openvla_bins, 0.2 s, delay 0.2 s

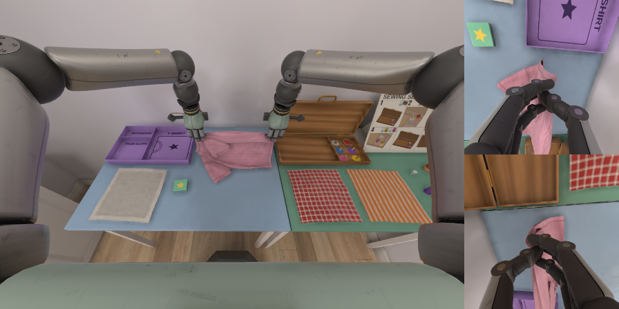R 177 -83 688, -1 53 85, 0 85 -53, 0, tips 0 -9 143, 23 -12 140, 0 8 149, -23 -6 143. L -145 -84 685, 0 53 85, 0 -85 53, 0, tips 0 6 143, 23 10 141, 0 -10 149, -23 4 144. Base. Head 0 52. Camera 1443, 0 -62 -79

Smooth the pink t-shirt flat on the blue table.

128 128 128 128 128 128 0 128 128 128 128 128 128 128 128 128 128 128 128 128 128 128 128 128 128 0 128 128 128 128 128 128 128 128 128 128 128 128 128 128 128 128 128
